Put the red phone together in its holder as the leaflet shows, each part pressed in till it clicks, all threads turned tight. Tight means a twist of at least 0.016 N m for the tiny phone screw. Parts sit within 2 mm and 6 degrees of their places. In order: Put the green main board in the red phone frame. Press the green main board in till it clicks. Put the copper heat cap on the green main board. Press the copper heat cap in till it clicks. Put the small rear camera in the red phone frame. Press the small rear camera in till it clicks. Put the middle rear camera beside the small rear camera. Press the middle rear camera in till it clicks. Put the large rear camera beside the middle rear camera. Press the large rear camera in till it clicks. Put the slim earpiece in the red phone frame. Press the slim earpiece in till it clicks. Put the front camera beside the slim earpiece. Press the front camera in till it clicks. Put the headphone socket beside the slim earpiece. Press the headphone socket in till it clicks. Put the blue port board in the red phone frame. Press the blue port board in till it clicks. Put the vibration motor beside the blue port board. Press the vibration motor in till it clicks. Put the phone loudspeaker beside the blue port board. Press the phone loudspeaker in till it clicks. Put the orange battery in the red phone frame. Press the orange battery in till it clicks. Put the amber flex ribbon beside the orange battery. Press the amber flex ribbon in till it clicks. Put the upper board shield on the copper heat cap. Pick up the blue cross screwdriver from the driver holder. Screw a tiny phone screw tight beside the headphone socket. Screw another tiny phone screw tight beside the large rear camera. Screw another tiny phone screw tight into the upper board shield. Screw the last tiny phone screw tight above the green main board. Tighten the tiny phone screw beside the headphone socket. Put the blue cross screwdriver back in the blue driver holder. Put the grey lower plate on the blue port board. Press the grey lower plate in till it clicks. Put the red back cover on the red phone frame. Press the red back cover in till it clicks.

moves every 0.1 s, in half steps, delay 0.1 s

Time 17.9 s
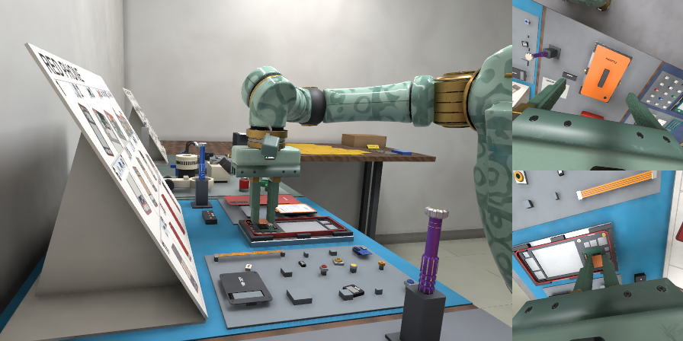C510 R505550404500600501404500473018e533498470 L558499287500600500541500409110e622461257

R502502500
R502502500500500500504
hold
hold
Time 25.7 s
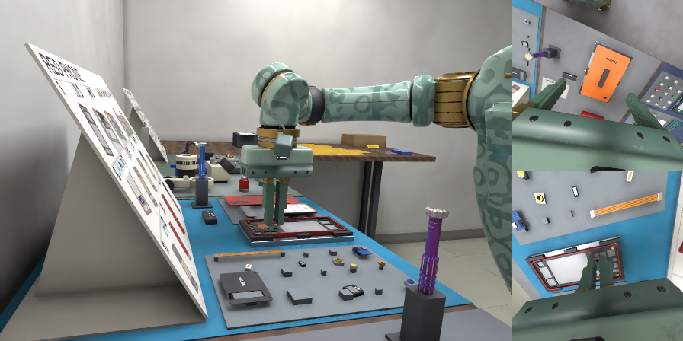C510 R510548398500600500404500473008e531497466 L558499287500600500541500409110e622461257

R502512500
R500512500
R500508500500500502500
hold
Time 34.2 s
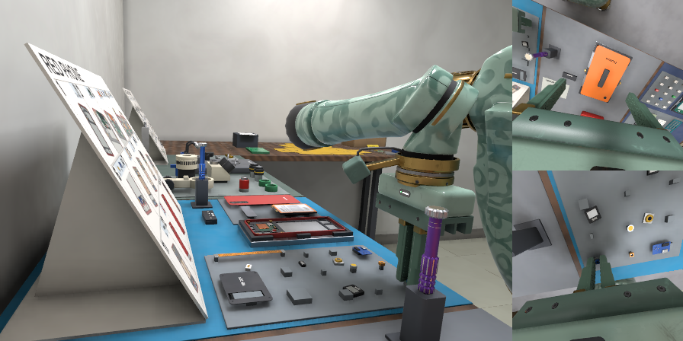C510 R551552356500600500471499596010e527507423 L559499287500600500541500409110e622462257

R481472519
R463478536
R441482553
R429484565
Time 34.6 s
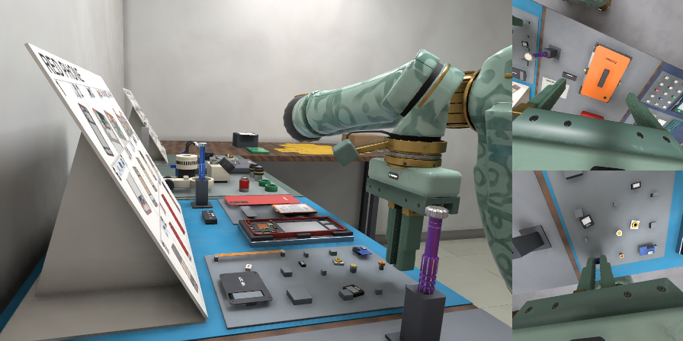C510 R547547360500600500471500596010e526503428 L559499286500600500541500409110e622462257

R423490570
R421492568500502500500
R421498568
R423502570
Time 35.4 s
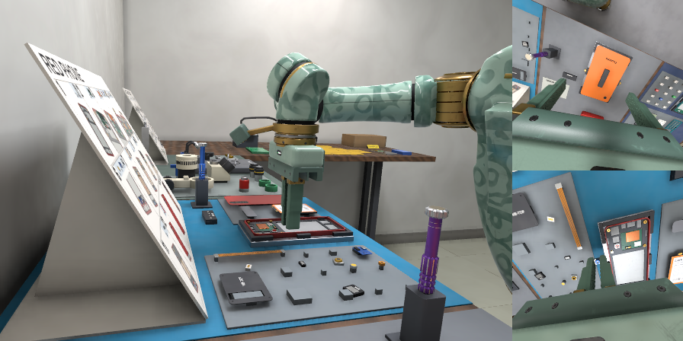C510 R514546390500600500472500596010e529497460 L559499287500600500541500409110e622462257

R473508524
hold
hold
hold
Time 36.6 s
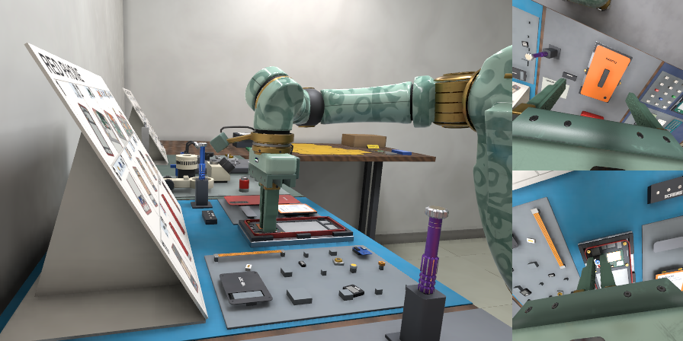C510 R507550397500600500473499596010e531498464 L559499287500600500541500409110e622462257

hold
hold
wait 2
R502494502
R502492502
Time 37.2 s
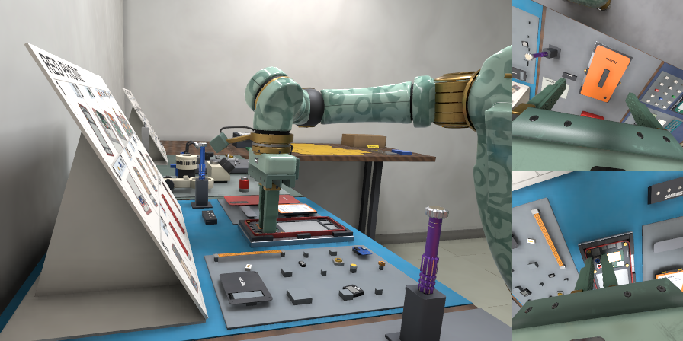C510 R507550397500600500473499596015e531498464 L558499287500600500541500409110e622462257

R500492500
R500496500500500500485
hold
hold
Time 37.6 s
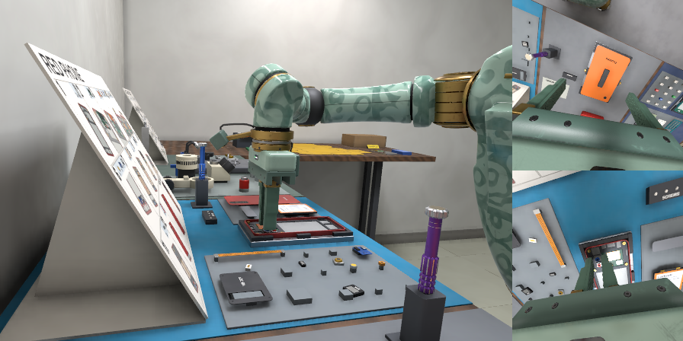C510 R507549397500600500473499596010e531498464 L559499287500600500541500409110e622462257

hold
R502502500
R502516502
R504528501
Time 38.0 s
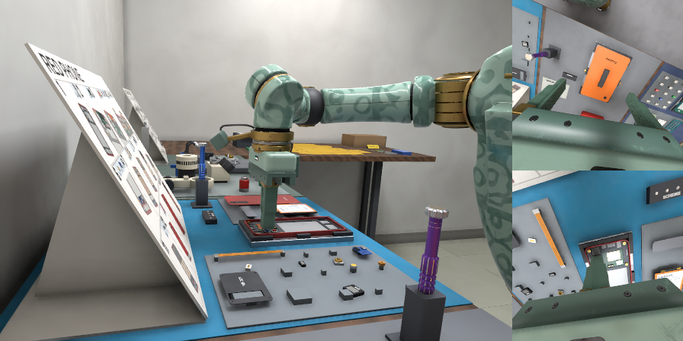C510 R507550397500600500473499596000e531498464 L559499287500600500541500409110e622462257

R500500500500500500510
R500500500500500500505
hold
hold
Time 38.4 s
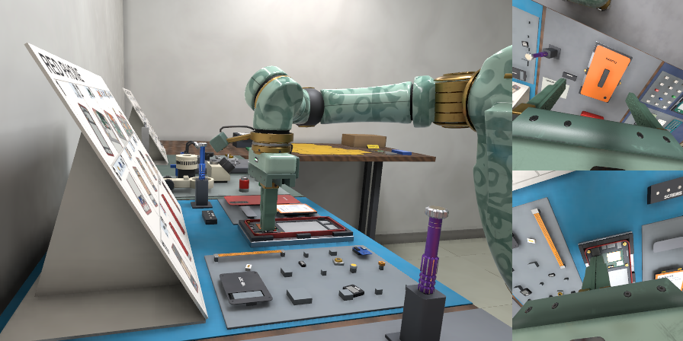C510 R507550397500600501473499596000e531498464 L558499287500600500541500409110e622462257

hold
R502500502
R504502501
R504502501
R505502503
hold
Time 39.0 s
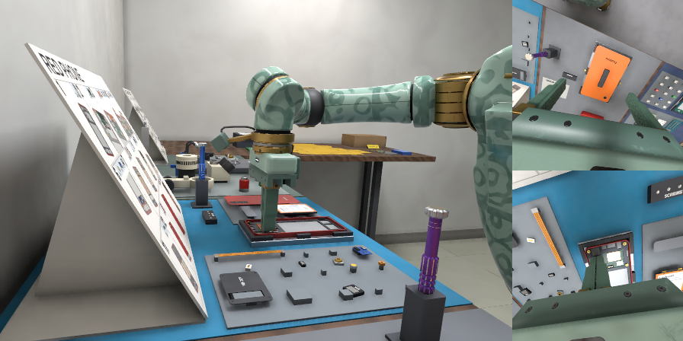C510 R508550397499600500473499596000e531498464 L559498287500600500541500409110e622462257

hold
hold
R504502499
R502502500
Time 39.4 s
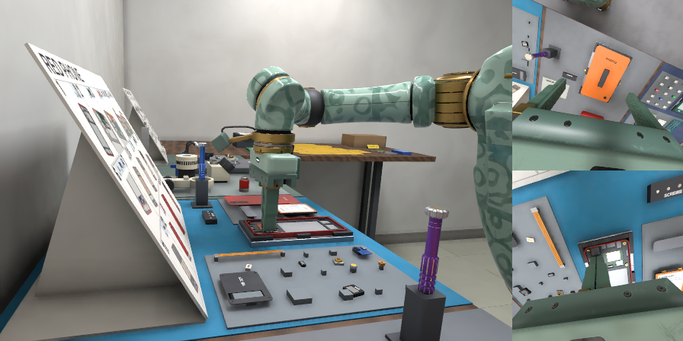C510 R508550397499600500473500596000e531498465 L559499287500600500541500409110e622462257

hold
hold
R500512502
R502522502
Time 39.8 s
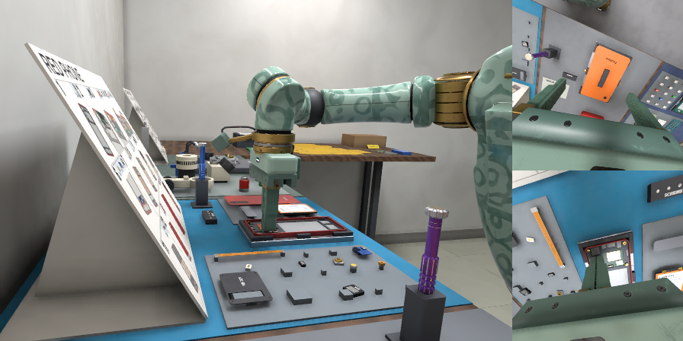C510 R508550397499600500473500596000e531498464 L559499287500600500541500409110e622462257

R502524502
hold
R500512502
R500502502
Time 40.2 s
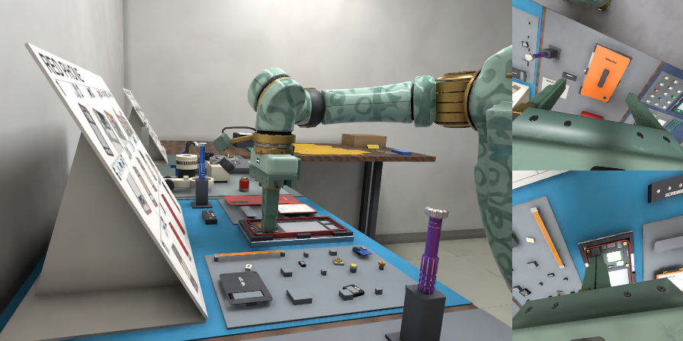C510 R508551397499600500473500596000e531499465 L559499287500600500541500409110e622462257

R500500502
hold
hold
R500500500
hold
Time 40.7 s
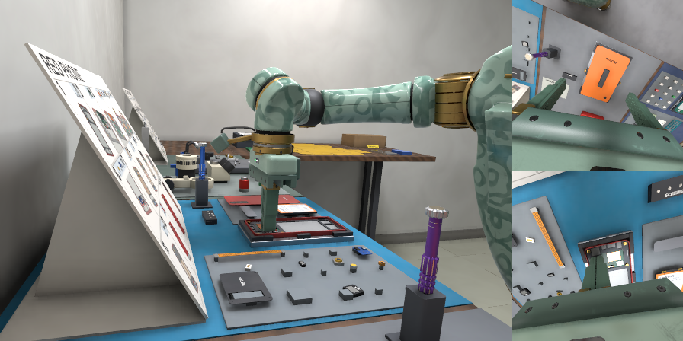C510 R508550397500600500473500596000e531498464 L559498287500600500541500409110e622462257

R500492500
R504484497500500500522
R520478485500506500500
R538476470500512500500
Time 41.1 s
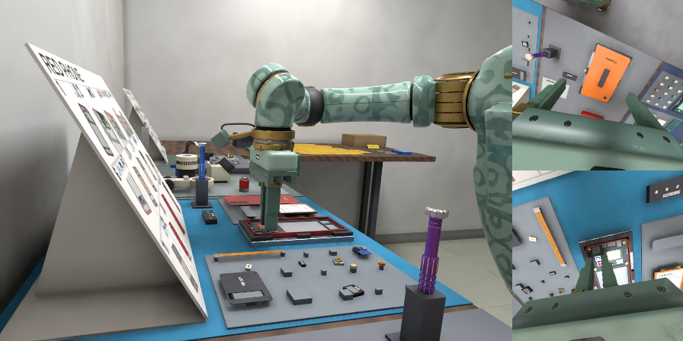C510 R508548396500600500474499596022e531498464 L558499287500600500541500409110e622462257

R556478453500516500500
R568484441500518500500
R574500438500520500500
R572512441500522500500
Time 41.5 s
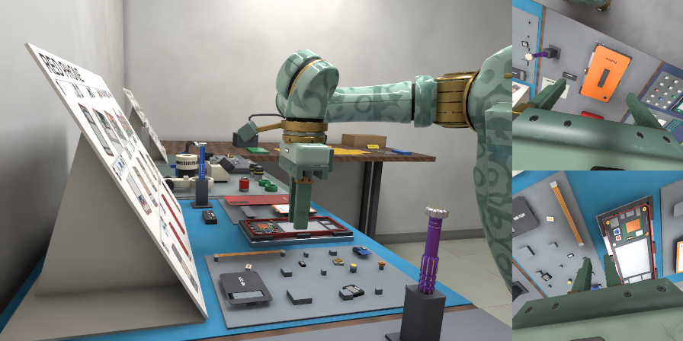C510 R520545385499600500486500599022e528497457 L559498287500600500541500409110e622461257

R563522448500518498500
R549524460500514498500
R527518480
hold
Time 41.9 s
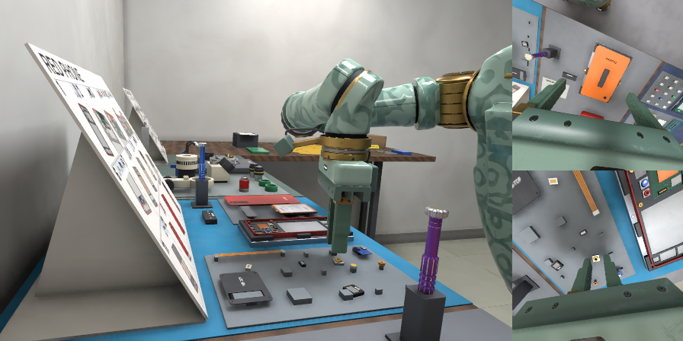C510 R532549375500600501498499600022e526503446 L558499287500600500541500409110e622461257

R502500500
hold
hold
R500506500500504502500
R500514500500508502500
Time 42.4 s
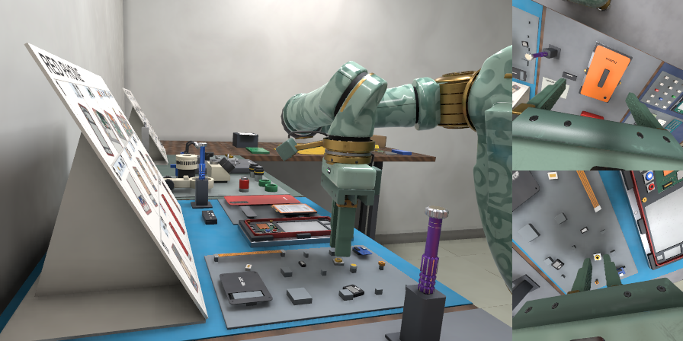C510 R533550375500600501499499600022e526503445 L559499287500600500541500409110e622462257

R502516500
R500514500
R500510502
R502506502500500500497
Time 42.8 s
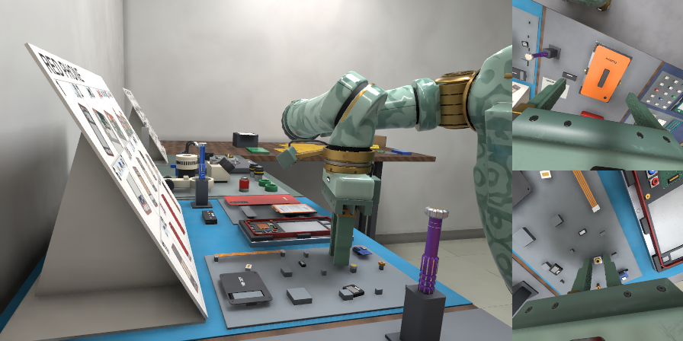C510 R533553374499600501502499600022e526505445 L559499287500600500541500409110e622462257

hold
R500498500500500500497
R500498500
R502498500500500500497
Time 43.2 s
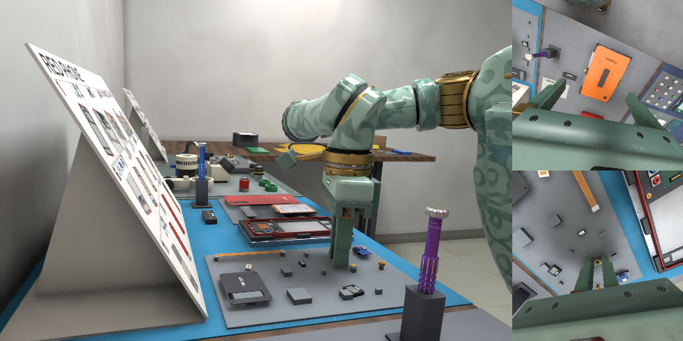C510 R533554375500600501502499600016e527506445 L559499287500600500541500409110e622462257

hold
R500498502500500500497
hold
hold
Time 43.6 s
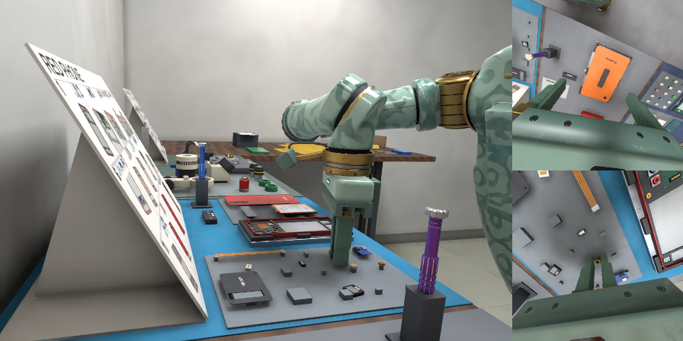C510 R533554375500600501502499600014e527506445 L559499287500600500541500409110e622462257

R502500500
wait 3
R500480500
R496462503
R480462515498494500500
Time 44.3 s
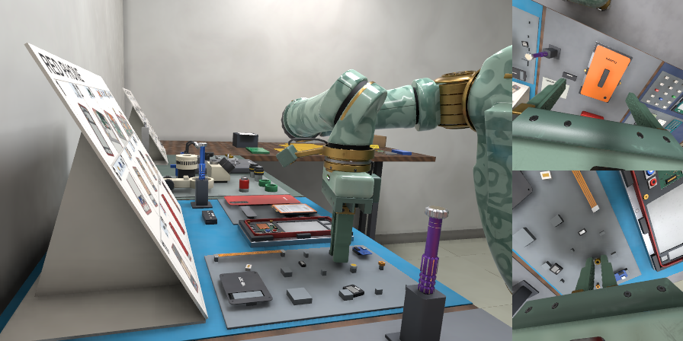C510 R533551375500600501502499600013e526505445 L558499287500600500541500409110e622462257

R458470531500488500500
R436478546500482500500
R423484556500478500500
R418494561500476500500
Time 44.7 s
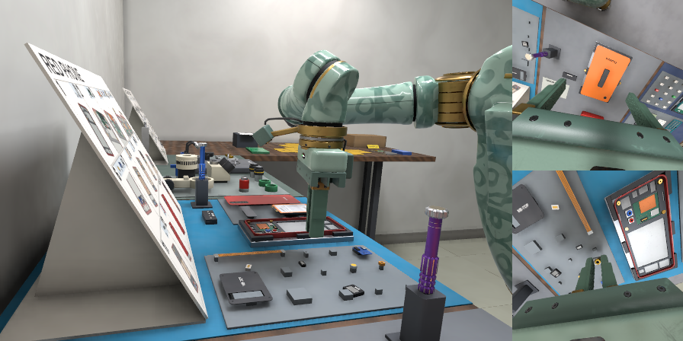C510 R522545382500600500492500600013e527499451 L558499287500600500541500409110e622462257

R420504558500476500500
R430514549500480500500
R445518539500484502500
R471514523
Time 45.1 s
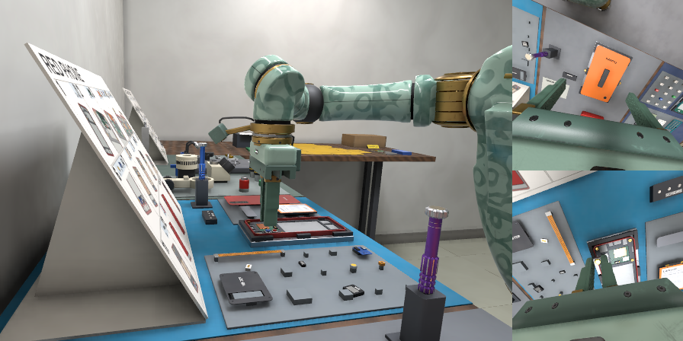C510 R506547394500600500476500597013e529496461 L558499287500600500541500409110e622462257

hold
hold
hold
hold
R502502500
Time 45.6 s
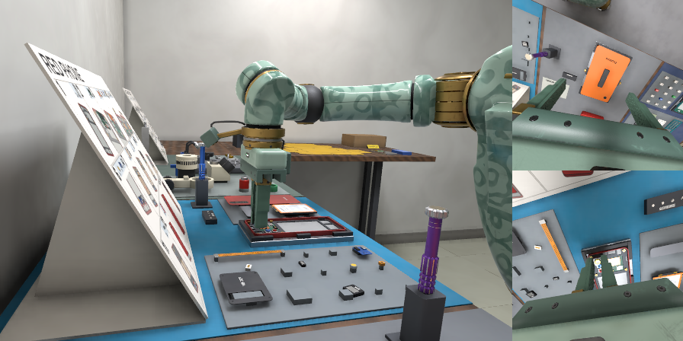C510 R504548396500600501474499596013e530496462 L559499287500600500541500409110e622462257

R502506500
R502508500
R500506500
hold
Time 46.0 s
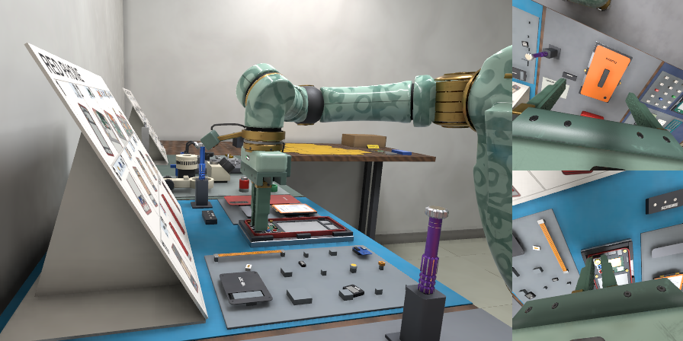C510 R504550396500600501474499596013e530497462 L558499287500600500541500409110e622462257

R502500500500500500504
R502500500
hold
hold
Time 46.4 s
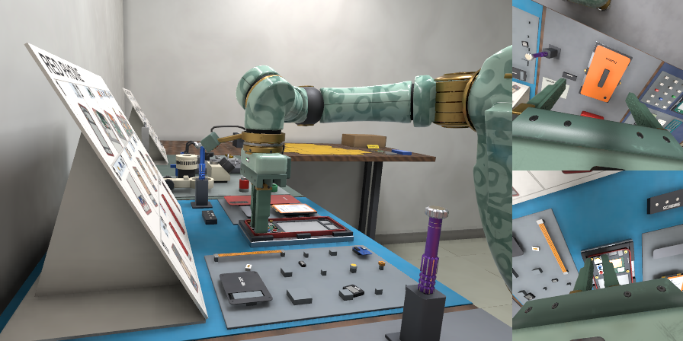C510 R504550396500600501474499596017e530497462 L558499287500600500541500409110e622462257

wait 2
R500494502
R502490502
hold
R502496500500500500483
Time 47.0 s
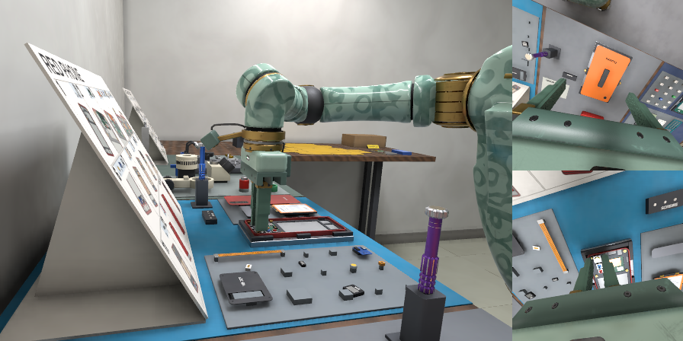C510 R504549396500600501474499596017e530497462 L558499287500600500541500409110e622462257

hold
hold
hold
R500502500
R502516502
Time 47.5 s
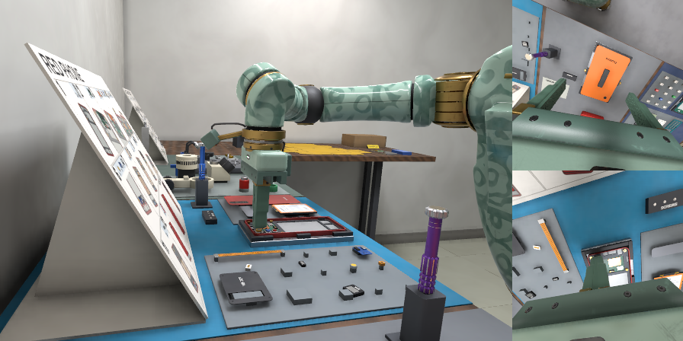C510 R504549396500600501474499596000e530497462 L559499287500600500541500409110e622462257

R504528501
R504524501
hold
R502514502
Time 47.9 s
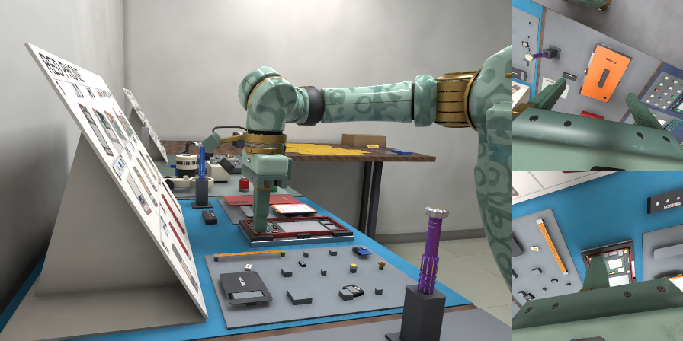C510 R504551396498600500474500596000e530498463 L559498287499600500541500409110e622461257

R500502502
R500500502
hold
hold
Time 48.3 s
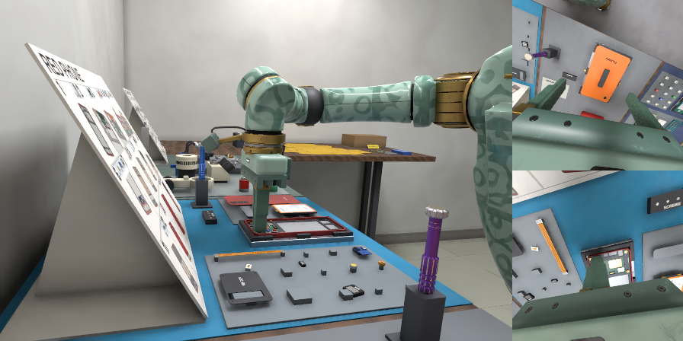C510 R504550396500600501473499596000e530497462 L558499287500600500541500409110e622462257

hold
R502494500
R504484497500500500521
R519474477
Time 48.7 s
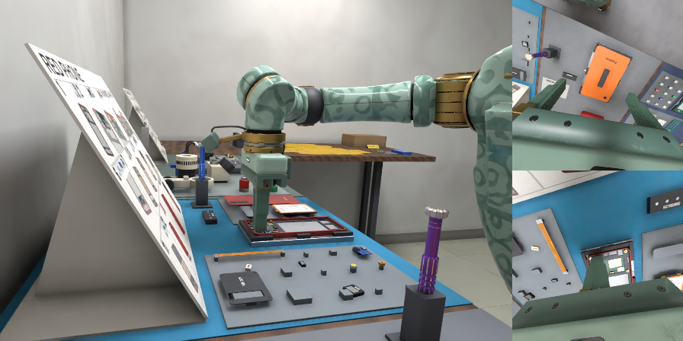C510 R504550396500600501474499596000e530497462 L558499287500600500541500409110e622462257

R537470452
R556482427
R564498414
R559516420
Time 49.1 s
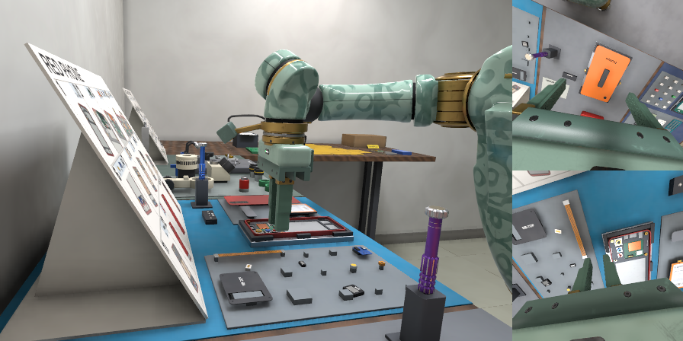C510 R513545384500600501474499596021e527496455 L559498287500600500541500409110e622461257

R547528438
R527522466
hold
R502500500
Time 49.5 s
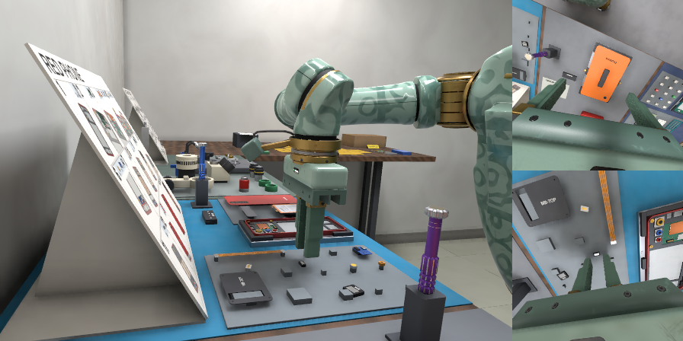C510 R520550372499600501474499596021e525499443 L558499287500600500541500409110e622462257

hold
R502500502
R500506502
R500514500500502500500
R500518500
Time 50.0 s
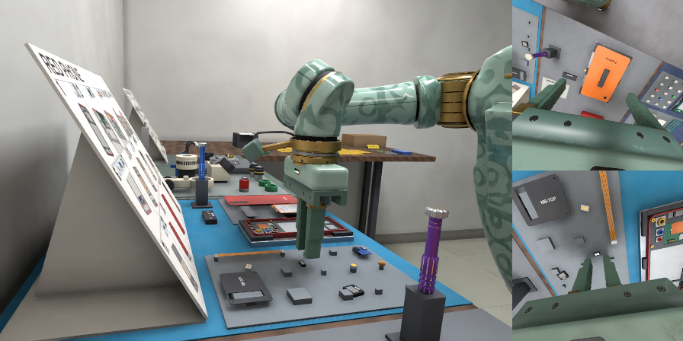C510 R521550372500600500473499596021e525500444 L559499287500600500541500409110e622462257

R500516500
R500510502
R502504502500500500497
hold
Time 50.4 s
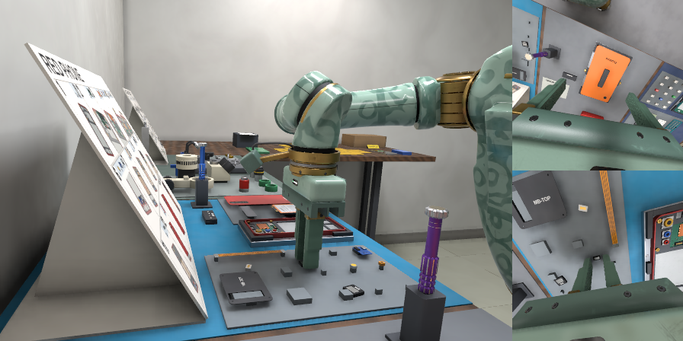C510 R520554372500600501474499597021e526502444 L559499287500600500541500409110e622462257

hold
R500500500500500500497
hold
R500498500500500500497
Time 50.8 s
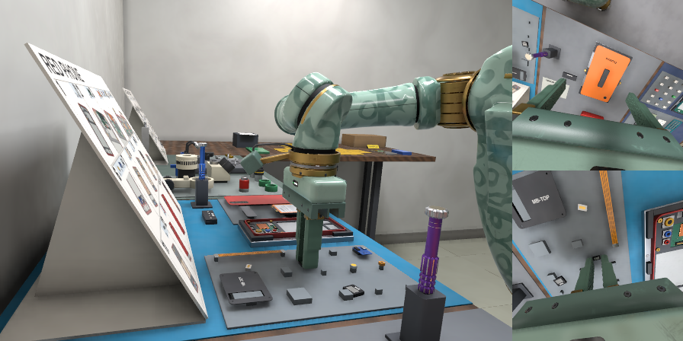C510 R521554372500600501474499597015e526502444 L559499287500600500541500409110e622462257

R502498500
R502498500498500500497
hold
hold
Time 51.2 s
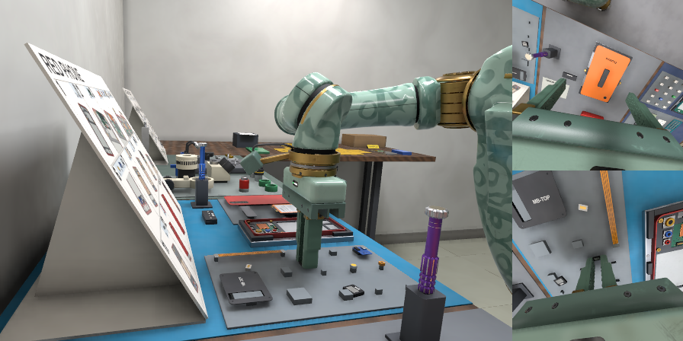C510 R521554372500600500474500597013e526502444 L559499287500600500541500409110e622462257

hold
hold
R500480502
R499462504
R487460522
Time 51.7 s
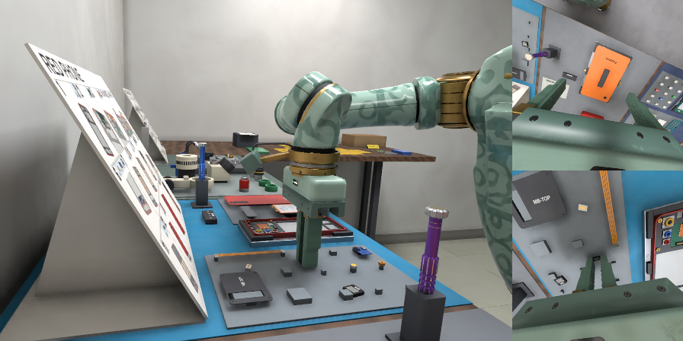C510 R520553372500600500474500597012e526501444 L558499287500600500541500409110e622462257

R474468544
R459478567
R451484580502498500500
R448496587
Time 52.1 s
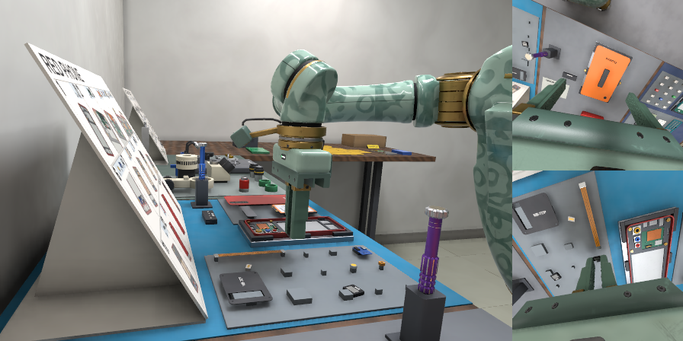C510 R515546381500600500474500597012e527496452 L558499287500600500541500409110e622462257

R448506585
R454514574
R466518558
R482512531
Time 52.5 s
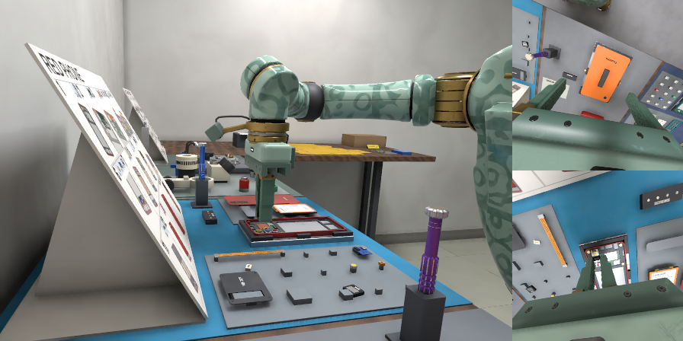C510 R505547399500600500473500596012e531495465 L558499287500600500541500409110e622462257

hold
hold
hold
R500506502
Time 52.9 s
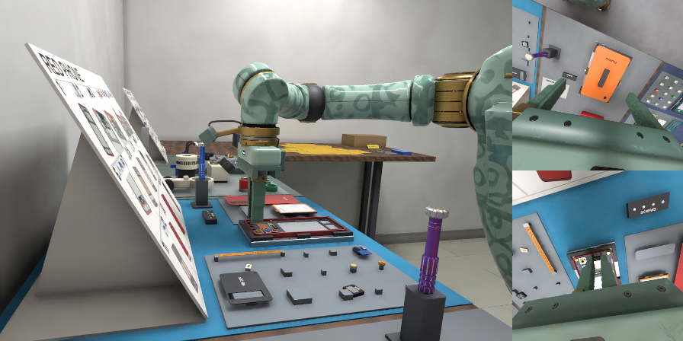C510 R502548403500600501474499596012e532495468 L559499287500600500541500409110e622462257

R500510502
R502510500
R502506500
R500504500498498502500
